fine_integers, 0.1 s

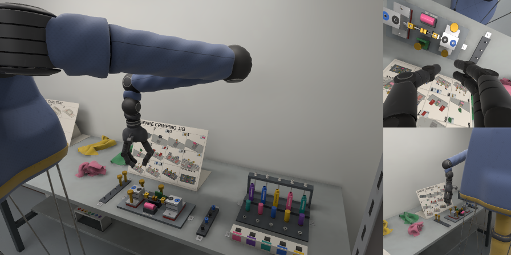R 506 -141 978, 1 0 -100, -29 96 -1, 28, tips 0 -26 176, 15 25 178, -15 25 178. Base. Camera -276 -783 1543, 83 40 -38, 42 -91 -3
50625,-14052,97818,-4621,30938,-71,2825,0,-2600,17626,1517,2462,17810,-1517,2487,17811,0,0,0

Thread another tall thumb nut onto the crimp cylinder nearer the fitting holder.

50786,-11178,97697,-11716,29003,0,2854,0,-2544,17633,1517,2502,17793,-1517,2510,17836,4,-14,0
